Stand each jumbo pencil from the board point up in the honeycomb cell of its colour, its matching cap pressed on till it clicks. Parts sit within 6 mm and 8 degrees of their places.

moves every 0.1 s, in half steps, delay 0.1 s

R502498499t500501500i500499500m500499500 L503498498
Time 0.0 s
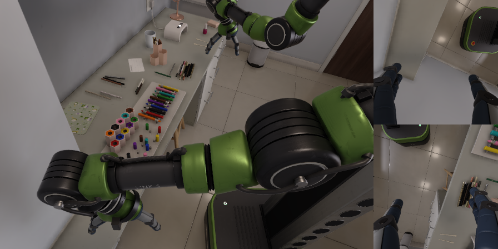C548 R560649503500600500400500498126t500425646i512574647m488574647e592585433 L480649296500600500600500502126t500575645i512426647m488426647e544562297

R490500499503494501500t500509500i500491500m500491500 L499510498500500507500
R473502497506486503500t500512500i500488500m500488500 L496528498499500519500
R447504484506476503500t500511499i500489499m500489499 L511550498501500530500
R427506466505470501500t500510499i500490499m500490499 L537566500499500535500
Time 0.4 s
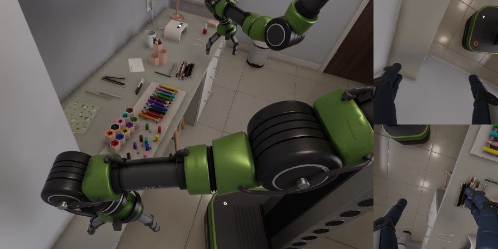C548 R557649503499600502400499493108t500437646i512562647m488562647e591585432 L480652296493600500600507502126t500575645i512426647m488426647e547565297

R411508443503462501500t500511500i500489500m500489500 L573568499500500532500
R404508422501458497500t500512500i500488500m500488500 L608560500500500528500
R399510406498456497500t500512500i500488500m500488500 L633544499500500523500
R401510398499454494500t500512500i500488500m500488500 L648528500500500521500
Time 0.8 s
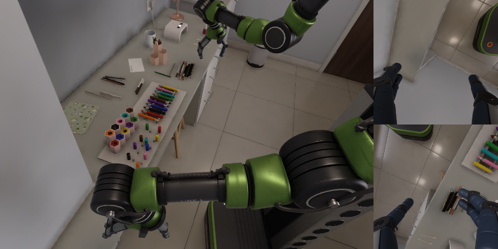C548 R542651493500600503404501473080t500451645i512548647m488548647e588585428 L492662296478598499598522502126t500575645i512426647m488426647e571581298

R403510392500454496500t500512500i500488500m500488500 L653510501499500519500
R405510391501452497500t500512500i500488500m500488500 L653494501501500518500
R407510387502450499500t500512500i500488500m500488500 L651478501501500518500
R412512384502450499500t500512500i500488500m500488500 L648464500500500516500
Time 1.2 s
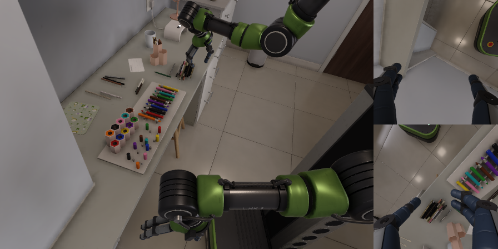C548 R526653475502600504415504447048t500467646i512532647m488532647e585585423 L518662297467595500594533502126t500575645i512426647m488426647e601589298

R418512379502448499500t500512500i500488500m500488500 L644450502500500516500
R426512376502448499500t500512500i500488500m500488500 L640440502499500514500
R433512372502448499500t500512500i500488500m500488500 L635428503499500514500
R438512369502448499500t500505499i500496499m500496499 L630420501501500513500
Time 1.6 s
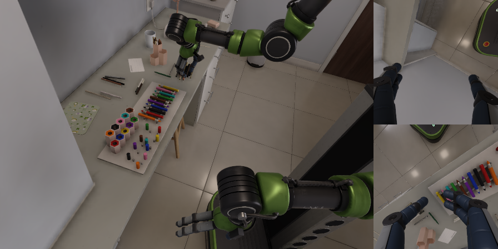C548 R515655459502600505431505428023t500480646i512519647m488519647e583586417 L536654297461592499592539502126t500575645i512426647m488426647e628588299

R444512366500448500500t500513495i500489497m500489497 L623412501501500513500
R451510364500448500500t500504499i500497499m500497499 L618404501501500513500
R459510362502448499500t500511496i500491497m500491497 L611402500500500512500
R467510360502450499500t500495502i500503501m500503501 L605402502
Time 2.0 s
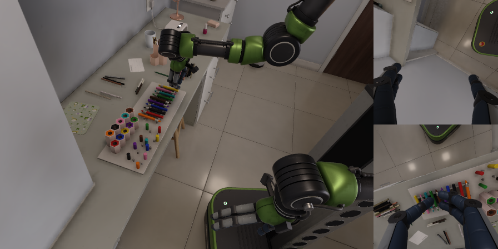C548 R507657439501600507453506412006t500489643i512512645m488512645e582586411 L554640297454589499589546502126t500575645i512426647m488426647e650581299

R472512357503450501500t500503499i500496499m500496499 L591412501
R480512354503448501500t500495503i500504502m500504502 L576428500
R488512359503450501500t500503499i500498500m500498500 L554450501
R495510364502450499500t500496502i500503502m500503502 L532472500
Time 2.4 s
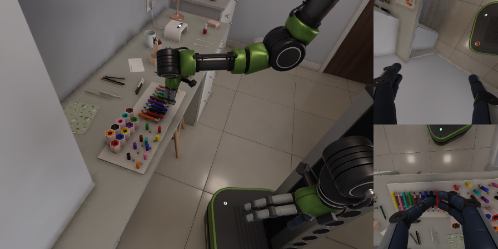C548 R503659414499600509481509402006t500489644i512512645m488512645e583586405 L567628297453588499588547502126t500575645i512426647m488426647e664573300

R501508382500458500500
R504508403500464500500t500496502 L507496500
R505506432500476500500
hold
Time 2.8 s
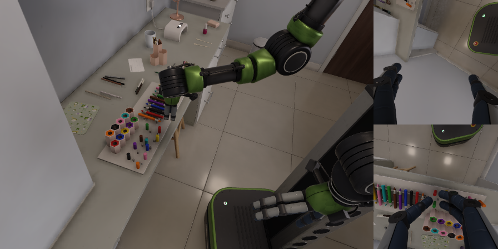C548 R503660400498600510498510400012t500485645i512514647m488514647e584586401 L569627297453588499588547502126t500575645i512426647m488426647e665572300

R503500482
hold
hold
hold
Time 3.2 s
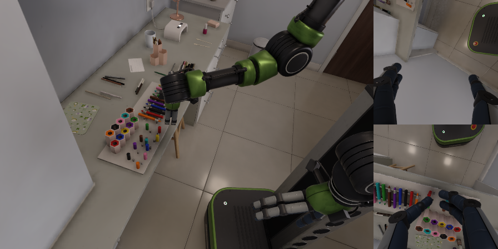C548 R503660398498600509501509400012t500485646i512514647m488514647e584586401 L569627297453588499588547502126t500575645i512426647m488426647e665572300

hold
hold
hold
R504498502 L503498501
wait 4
B504502495
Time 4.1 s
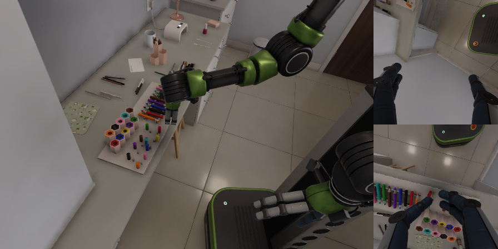C548 R503660398498600509501509400012t500485646i512514647m488514647e585586401 L569627297453588499588547502126t500575645i512426647m488426647e666572300

B514506482
B527512464
B540517448
B549521437
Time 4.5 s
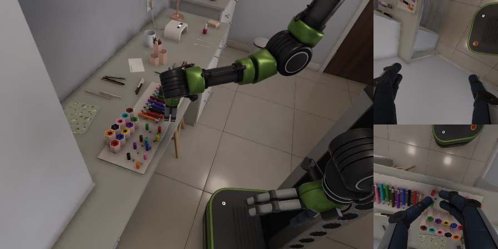C548 R500659406498600509491509401012t500485646i512514647m488514647e579586401 L556626299452588503588548494126t500575645i512426647m488426647e651572292

R488504496 B553522432
B551521434
B544518441
B534514454
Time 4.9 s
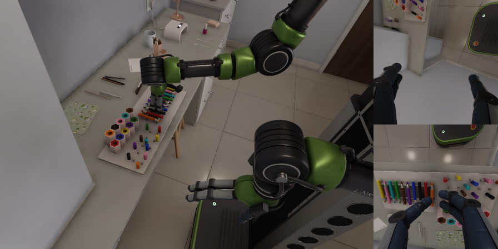C548 R488660418501600510475510404012t500485646i512514647m488514647e568586401 L526627304455588512586547479126t500575645i512426647m488426647e618572281

B521509471
L514496502
hold
hold
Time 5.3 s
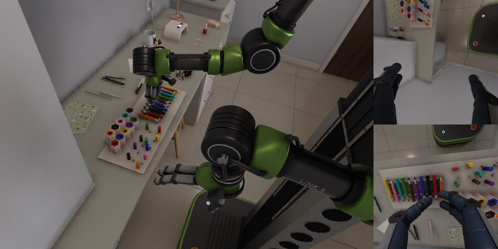C548 R487660425501600509468509406012t500485646i512514647m488514647e566586401 L517627309455588515584547473126t500575645i512426647m488426647e610571279

hold
hold
hold
hold
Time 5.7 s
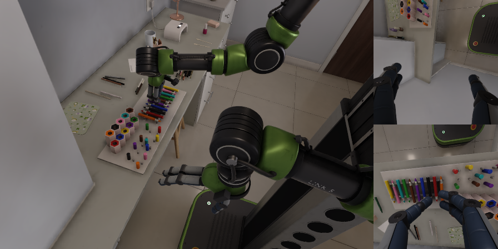C548 R488660425501600510468509406012t500485646i512514647m488514647e565586401 L517627308455588515584547473126t500575645i512426647m488426647e609572279

hold
hold
hold
hold
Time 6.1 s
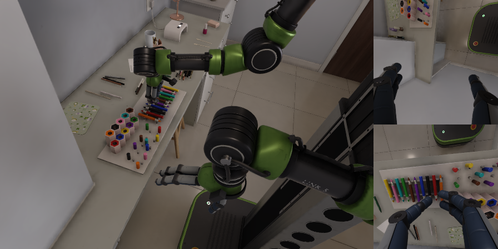C548 R487660425501600510468509406012t500485646i512514647m488514647e565586401 L517627308455588515584547473126t500575645i512426647m488426647e609571279

hold
hold
R500502500 L500502500
R503512500e500512500 L503512500e500512500
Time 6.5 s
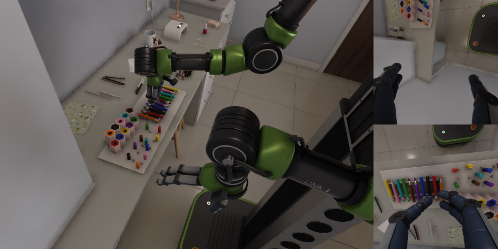C548 R487660425501600510468509406012t500485646i512514647m488514647e565586401 L517627308455588514584547473126t500575645i512426647m488426647e609572279

R503528500e500530500 L503528500e500530500
R503548500e500546500 L503548500e500546500
R503562500e497554500 L503562500e500556500
R500568500e497558500 L501568498e500558500
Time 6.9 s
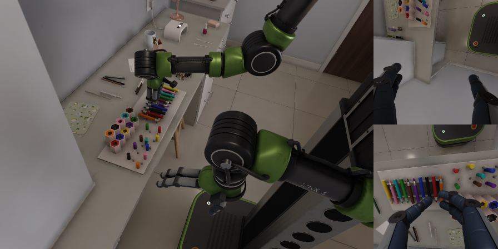C548 R487665425501600510468509406012t500485646i512514647m488514647e565591401 L517632308455588514584547473126t500575645i512426647m488426647e609577279

R500566500e497558500 L501566498e500560500
R500560500e500560500 L503562500e500560500
R503552500e503560500 L503554500e500560500
R503538500e504556501 L503540500e500554500
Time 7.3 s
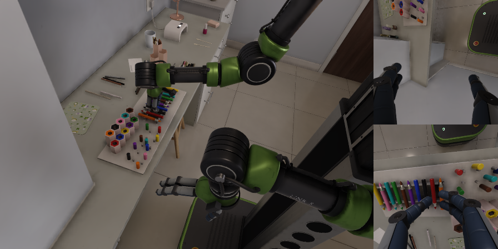C548 R487675425501600510468509406012t500485646i512514647m488514647e565600401 L517642308455588514584547473126t500575645i512426647m488426647e609586279

R503522500
hold
hold
hold
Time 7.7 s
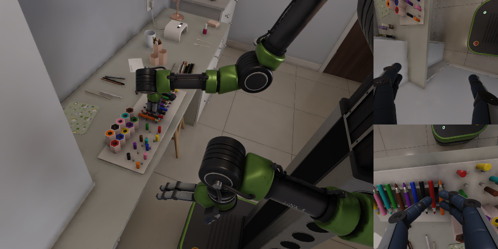C548 R487679425501600510468509406012t500485646i512514647m488514647e565605401 L517646308455588515584547473126t500575645i512426647m488426647e609590279

hold
R494508495
R487518491
R481530489499500502500
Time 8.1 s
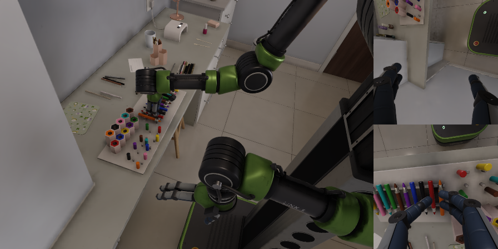C548 R487680425501600510468509406012t500485646i512514647m488514647e564605401 L517646308455588514584547473126t500575645i512426647m488426647e609590279

R481538489
R488530492
R494518495
hold
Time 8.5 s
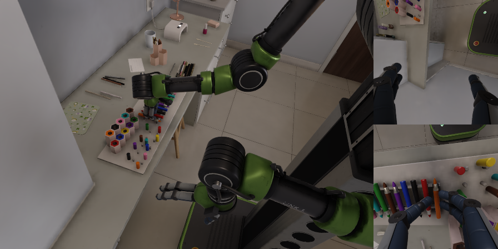C548 R484684423500600509468509406012t500485646i512514647m488514647e560603401 L517646308455588515584547473126t500575645i512426647m488426647e609590279

hold
hold
hold
R501514498
R501528498
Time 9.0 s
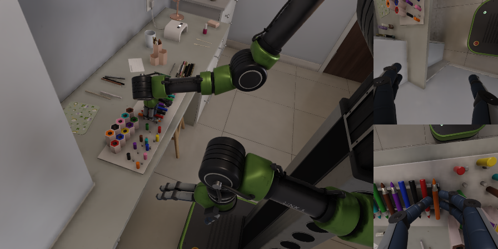C548 R484686423500600509468509406012t500485646i512514647m488514647e560603401 L517646308455588515584547473126t500575645i512426647m488426647e609590279

R501534498
R501530498
R501520498
Rt500505500i500496500m500496500
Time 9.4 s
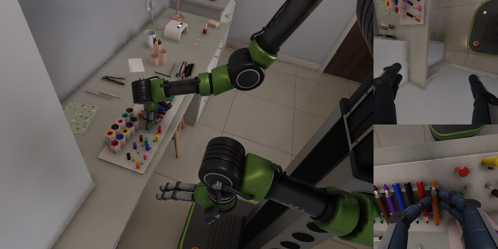C548 R484690423500600509468509406012t500485646i512514647m488514647e558603401 L517646308455588515584547473126t500575645i512426647m488426647e609590279

Rt500501500i500495500m500495500
R503504500498500499500i500495500m500495500
Rt500502500i500499500m500499500
Rt500506498i500497498m500497498
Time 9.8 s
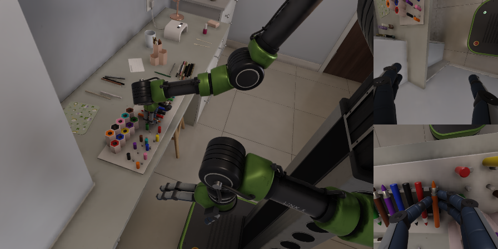C548 R484690423501600509468509406009t500486646i512511647m488511647e557602401 L517646308455588515584547473126t500575645i512426647m488426647e609590279

Rt500510496i500494497m500494497
R503504500500500500500t500513494i500492496m500492496
Rt500512495i500492497m500492497
hold
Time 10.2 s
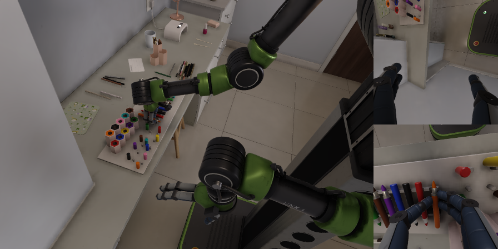C548 R484690423501600509468509406007t500487645i512511646m488511646e557602401 L517646308455588514584547473126t500575645i512426647m488426647e609590279

hold
R501482498
R500460494497502500500
R493428486486514504500
R489406480471530509500
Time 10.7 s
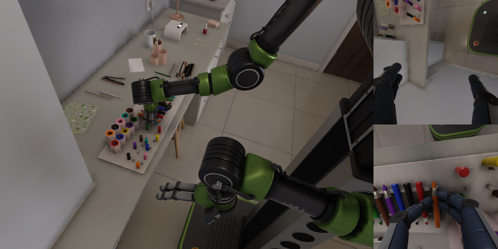C548 R484688423501600508468508406007t500487645i512511647m488511647e559603401 L517646308455588514584547473126t500575645i512426647m488426647e609590279

R485402474453548515500
R485412471439562518500
R484426470429570520500
R482436469425574522500
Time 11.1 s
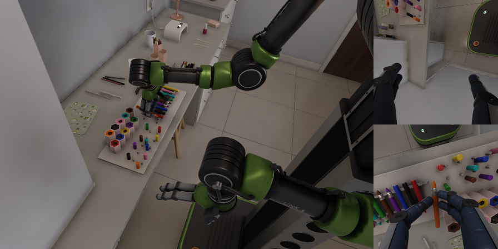C548 R481674418492599486446484417007t500487645i512511647m488511647e561604404 L517646308455588515584547473126t500575645i512426647m488426647e609590279

R479442466424576524500
R479448463424578524500
R477452459424578524500
R477454456422576522500
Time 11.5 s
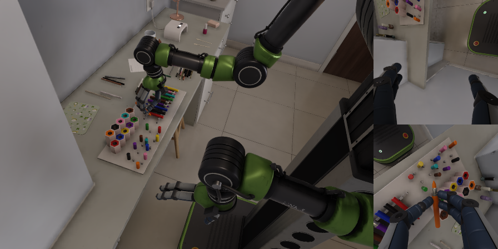C548 R477664411465582454423447464007t500487645i512511647m488511647e566605408 L517646308455588515584547473126t500575645i512426647m488426647e609590279

R474456456422576522500
R474460454422576522500
R471464454424578524500
R471468451422578525500
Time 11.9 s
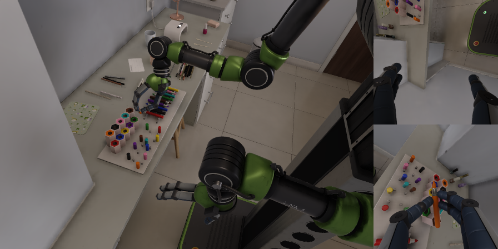C548 R472659405440559446425435512007t500487645i512511647m488511647e575607407 L517646308455588514584547473126t500575645i512426647m488426647e609590279

R470472452422578525500
R468474451422578525500
R467478453422578525500
R466482454424578524500t500510496i500491496m500491496
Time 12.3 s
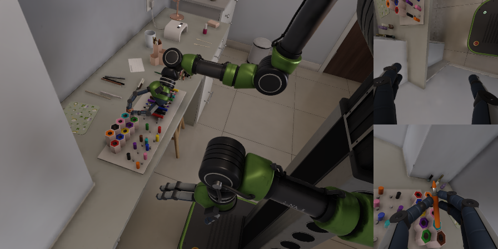C548 R467653398414530458449443564007t500487645i512511647m488511647e586608402 L517646308455588514584547473126t500575645i512426647m488426647e609590279

R466486457424578524500
R463490460424578524500
R464496466431572522500
R460502470437564517500
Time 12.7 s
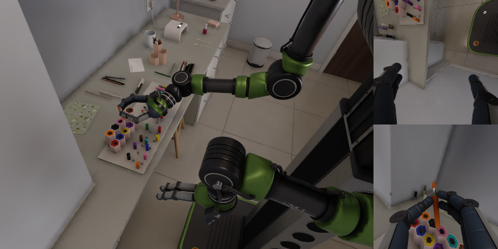C548 R460649391401506489488472595007t500487645i512511646m488511646e592608401 L517646308455588514584547473126t500575645i512426647m488426647e609590279

R457512476451552510500
R450518481466536505500
R452518488480522504500
R466512494
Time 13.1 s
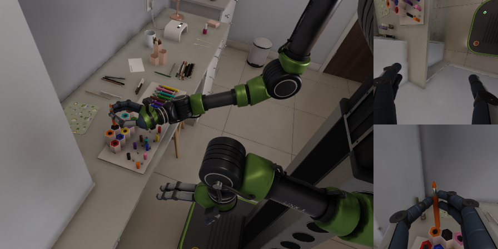C548 R452651388401500516516498599007t500487645i512511646m488511646e585608401 L517646308455588514584547473126t500575645i512426647m488426647e609590279

hold
R494500498
hold
hold
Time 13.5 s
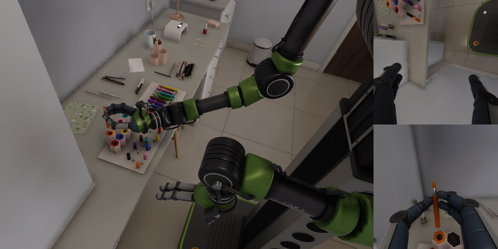C548 R450651388402500518518500598007t500487645i512511646m488511646e582608400 L517646308455588515584547473126t500575645i512426647m488426647e609590279

hold
R500520500501500498500
R499542502
R499560502503500500500
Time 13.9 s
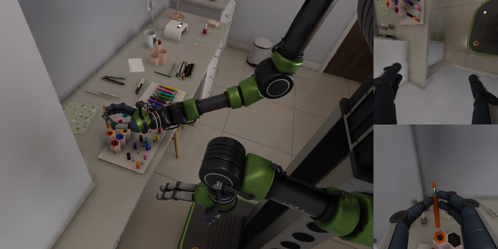C548 R450652388402500518518500598007t500487645i512511646m488511646e581608400 L517646308455588515584547473126t500575645i512426647m488426647e609590279

R500566500
R500568500
R500568500
R500560500
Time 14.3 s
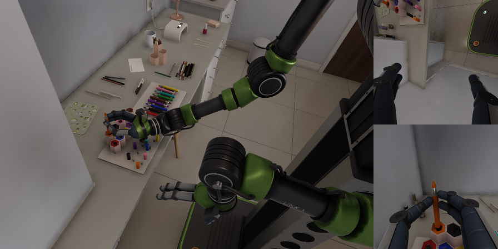C548 R449664388402499518518499598007t500487645i512511646m488511646e571606400 L517646308455588515584547473126t500575645i512426647m488426647e609590279

R502548501t500507497i500493497m500493497
R503530500t500502499i500498499m500498499
R503516500t500499500i500501500m500501500
Rt500498500i500502500m500502500
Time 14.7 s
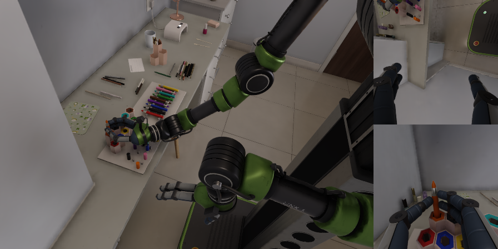C548 R449670388402499518518499598008t500486645i512512647m488512647e563604399 L517646308455588515584547473126t500575645i512426647m488426647e609590279

Rt500497500i500503500m500503500
hold
Rt500499500i500503500m500503500
hold
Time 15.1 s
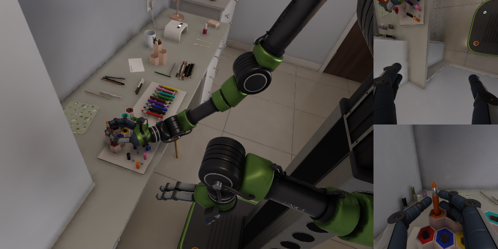C548 R449670388402500518518499598015t500483645i512515647m488515647e563604399 L517646308455588515584547473126t500575645i512426647m488426647e609590279

Rt500499500
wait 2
R517490502
R536480505498500496500
R555474516496502483500t500503499i500497499m500497499
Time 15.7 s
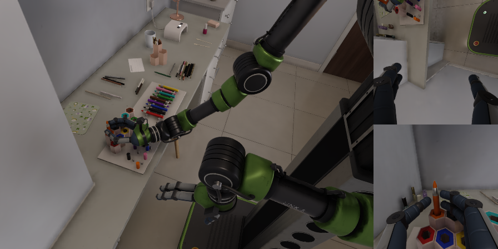C548 R451670388402500518518499598017t500482645i512516647m488516647e567605399 L517646308455588515584547473126t500575645i512426647m488426647e609590279

R566468528494502471500t500502500i500498500m500498500
R571468541490504460500t500503499i500498499m500498499
R564472551491506452500t500506498i500495499m500495499
R555476556489508448500t500501500i500499500m500499500
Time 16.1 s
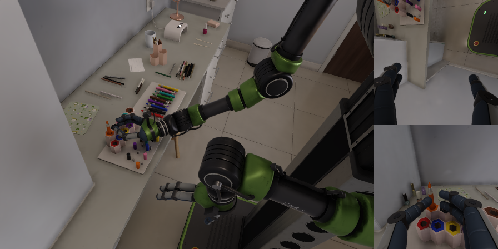C548 R461666392404519518518499598010t500486644i512513646m488513646e590608401 L517646308455588515584547473126t500575645i512426647m488426647e609590279

R547482559489508445500t500503499i500497499m500497499
R544488565488510441500t500497502i500502501m500502501
R548496579485510432500
R552504593485512423500
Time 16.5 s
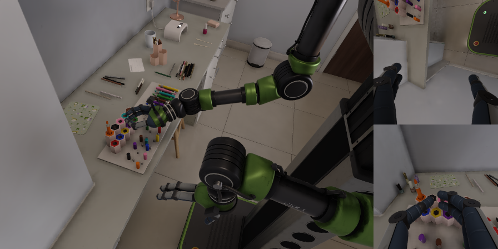C548 R467664400412543519521500598009t500487645i512512646m488512646e600608400 L517646308455588515584547473126t500575645i512426647m488426647e609590279

R556516610483512410500
R558526622481514401500
R557538627480514395500
R551546624480514392500
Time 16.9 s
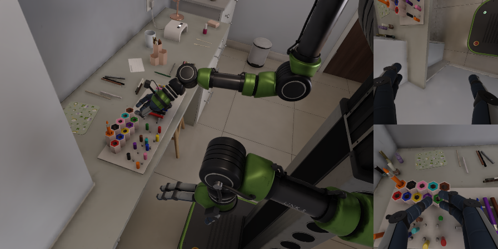C548 R475667415440578516525499597012t500485646i512514647m488514647e592608400 L517646308455588515584547473126t500575645i512426647m488426647e609590279

R543560615480514398500
R535570600483512410500
R528572575487508436500
R520566547492504461500
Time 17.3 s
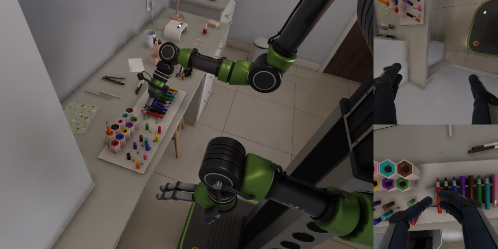C548 R482678432487599510530494595012t500485646i512514647m488514647e570606410 L517646308455588515584547473126t500575645i512426647m488426647e609590279

R512548523
hold
hold
hold
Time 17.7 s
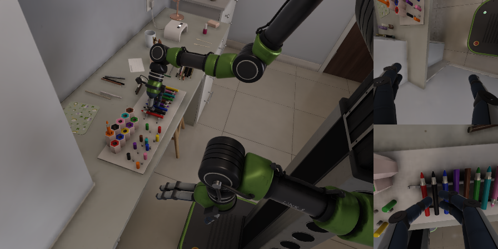C548 R485685437499600507530493595012t500485646i512514647m488514647e565604413 L517646308455588514584547473126t500575645i512426647m488426647e609590279

hold
hold
hold
R503498500
R503504500
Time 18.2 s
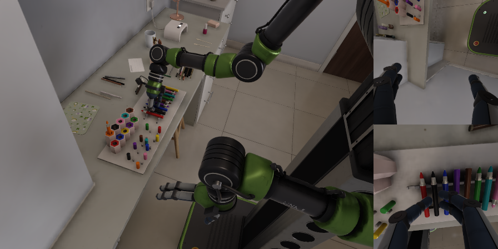C548 R484685437499600507530493595012t500485646i512514647m488514647e565604413 L517646308455588514584547473126t500575645i512426647m488426647e609590279

R503520500500502500500
R502530501
R502534501
R502528501
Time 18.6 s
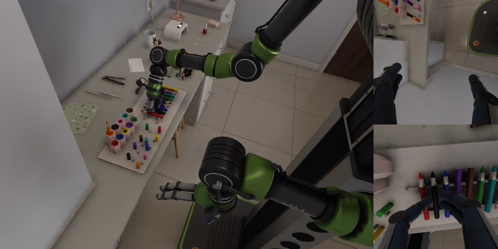C548 R484689437499600507531493595009t500486645i512513646m488512646e563603414 L517646308455588514584547473126t500575645i512426647m488426647e609590279

Rt500499500
R504514498t500499501i500498501m500499501
Rt500498501i500497501m500502501
Rt500500501i500501500m500501500
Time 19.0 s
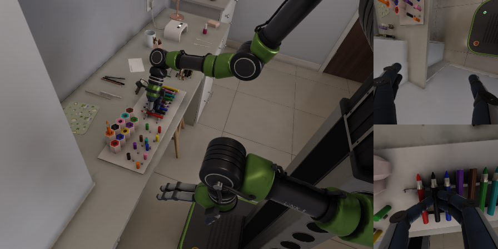C548 R484689437499600508531493595006t500488645i512511647m488511646e563603414 L517646308455588515584547473126t500575645i512426647m488426647e609590279

Rt500503499i500499499m500499500
Rm500499500
R506508500i500498499
R506504500
R506502500
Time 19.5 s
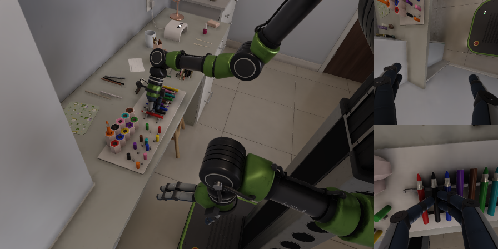C548 R484690437499600508531493595006t500489644i512511646m488511645e563603414 L517646308455588515584547473126t500575645i512426647m488426647e609590279

hold
hold
hold
R504500498
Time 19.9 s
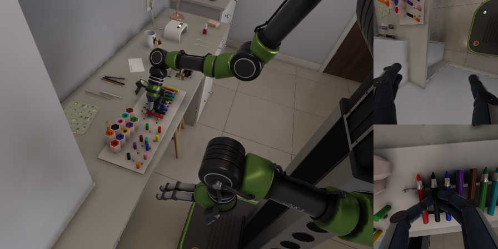C548 R484689437499600507531493595006t500488644i512511646m488511646e563603414 L517646308455588514584547473126t500575645i512426647m488426647e609590279

R503498500
R503494500
R503492500m500497499
R503490500
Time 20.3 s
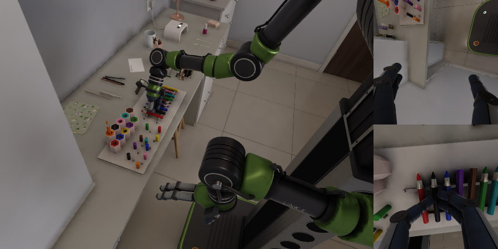C548 R484689437499600507531493595006t500488644i512511646m488511646e563604414 L517646308455588514584547473126t500575645i512426647m488426647e609590279

R503490500t500503499
hold
hold
hold
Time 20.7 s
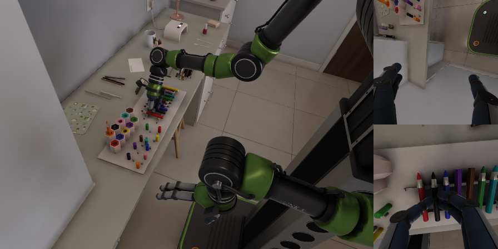C548 R485688437499600507531493595006t500488644i512511646m488511646e564604414 L517646308455588514584547473126t500575645i512426647m488426647e609590279

R501498498
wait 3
R501478498
R500454494500500503500
R496422480504500514500
